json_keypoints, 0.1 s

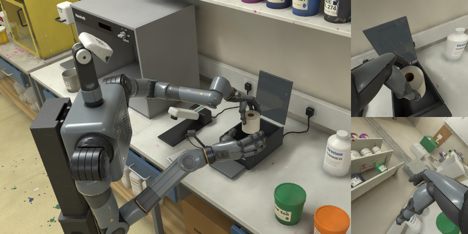R 558 -15 406, 66 75 0, 73 -64 25, 96, tips 17 -13 122, 29 106 124, 6 107 125, -18 107 121. L 616 358 213, 26 -27 -93, -71 -70 0, 73, tips 17 1 124, 27 -88 125, 6 -89 125, -16 -83 121. Camera 441 -1082 1234, -9 82 -57, 99 5 -10
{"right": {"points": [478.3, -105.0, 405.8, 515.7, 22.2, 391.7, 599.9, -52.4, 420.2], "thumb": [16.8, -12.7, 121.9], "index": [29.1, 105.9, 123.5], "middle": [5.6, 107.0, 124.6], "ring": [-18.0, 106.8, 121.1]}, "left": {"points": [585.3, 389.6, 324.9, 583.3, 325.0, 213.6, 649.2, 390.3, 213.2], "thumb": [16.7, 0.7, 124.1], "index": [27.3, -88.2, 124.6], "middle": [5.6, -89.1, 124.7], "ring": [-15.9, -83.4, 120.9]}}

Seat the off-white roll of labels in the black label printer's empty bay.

{"right": {"points": [477.8, -105.3, 406.0, 515.3, 21.8, 391.9, 599.4, -52.7, 420.5]}, "left": {"points": [597.7, 411.7, 321.0, 602.4, 353.0, 209.4, 657.2, 408.3, 209.8], "thumb": [16.9, -9.8, 125.4], "index": [26.4, -79.8, 124.6], "middle": [5.6, -83.8, 123.5], "ring": [-16.2, -84.1, 120.9]}}
